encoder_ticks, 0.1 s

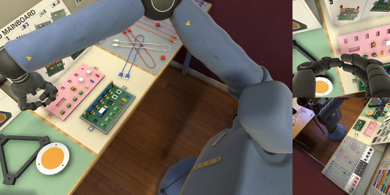R joints 134 -12 -133 73 -52 57 -80, 810 209 835, -3 -4 -100, -24 -97 4, 2, tips 0 -14 159, 15 8 158, -15 14 161. Torso joints 320. Base. Camera 233 352 1618, 27 -44 -85, -83 -56 3
3573,1909,530,2879,1456,2699,1137,2,0,-14,159,15,8,158,-15,14,161,320,0,0,2048

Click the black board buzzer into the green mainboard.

3553,1912,537,2846,1425,2682,887,0,0,-9,157,15,8,158,-15,8,158,320,0,0,2048
